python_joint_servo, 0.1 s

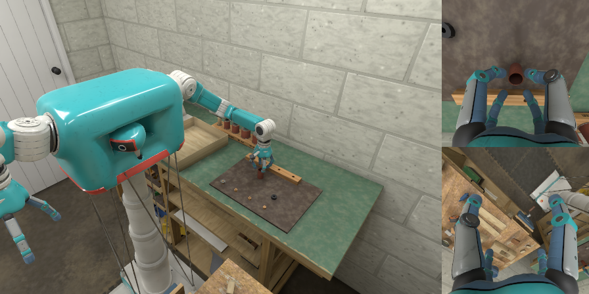R joints 85 105 -59 128 115 -101 -43, 298 -380 455, 1 -9 -100, 2 100 -9, 126, tips 0 -73 123, 72 0 123, 0 72 123, -72 0 123. L joints -8 52 2 109 51 -96 57, 299 514 80, 0 0 -100, -70 -72 0, 44, tips 0 29 123, 29 0 123, 0 -29 123, -28 0 124. Torso joints 626. Base. Camera 825 -360 901, -55 61 -58, 75 66 -1
right.servo_j([1.480, 1.828, -1.029, 2.226, 2.014, -1.763, -0.756])
right.gripper.move(0.126)
right.move_thumb(0.000, -0.073, 0.123)
right.move_index(0.072, 0.000, 0.123)
right.move_middle(0.000, 0.072, 0.123)
right.move_ring(-0.072, 0.000, 0.123)
left.servo_j([-0.138, 0.902, 0.032, 1.896, 0.890, -1.670, 0.990])
left.gripper.move(0.044)
left.move_thumb(0.000, 0.029, 0.123)
left.move_index(0.029, 0.000, 0.123)
left.move_middle(0.000, -0.029, 0.123)
left.move_ring(-0.028, 0.000, 0.124)
torso.move(0.626)
base.move(0.000, 0.000, 0.000)

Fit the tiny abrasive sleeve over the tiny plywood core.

right.servo_j([1.480, 1.829, -1.029, 2.226, 2.014, -1.762, -0.757])
left.servo_j([-0.136, 0.878, 0.004, 1.856, 0.851, -1.624, 0.972])
left.move_thumb(0.000, 0.030, 0.123)
left.move_middle(0.000, -0.030, 0.123)
left.move_ring(-0.029, 0.000, 0.124)
